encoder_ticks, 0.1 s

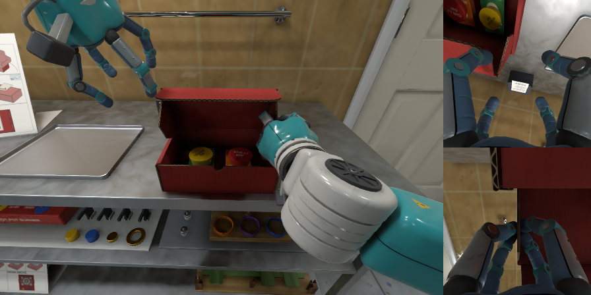R joints 24 21 -60 111 -48 -74 31, 484 -93 889, 99 0 -15, 10 71 70, 2, tips 0 -5 123, 10 0 121, 0 10 122, -6 0 122. L joints 64 50 -54 124 57 -91 45, 459 152 980, 46 -11 -88, -71 54 -44, 79, tips 0 47 123, 46 0 123, 0 -46 123, -47 0 123. Torso joints 444. Base. Head 1 34. Camera 165 2 1055, 82 2 -56, 2 -100 0
2319,2286,1367,3306,1505,1210,2399,2,0,-5,123,10,0,121,0,10,122,-6,0,122,2780,2618,1435,3462,2696,1011,2564,79,0,47,123,46,0,123,0,-46,123,-47,0,123,444,0,0,2048,2061,2439

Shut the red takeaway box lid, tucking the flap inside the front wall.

2321,2285,1367,3302,1508,1210,2397,0,-1,15,108,-1,-5,115,-4,-6,112,14,0,108,2841,2567,1475,3356,2863,1011,2531,80,0,47,123,47,0,123,0,-47,123,-47,0,123,444,0,0,2048,2062,2439
